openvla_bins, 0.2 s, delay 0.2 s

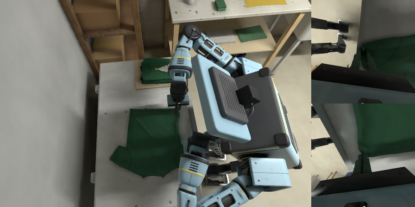R 125 27 1184, 9 47 88, -100 8 6, 3. L 189 255 1079, 2 47 88, -100 2 1, 16. Base. Camera 1940, -3 -48 -88

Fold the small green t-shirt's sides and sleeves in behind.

128 128 128 128 128 128 9 126 127 128 128 128 128 21 128 128 128
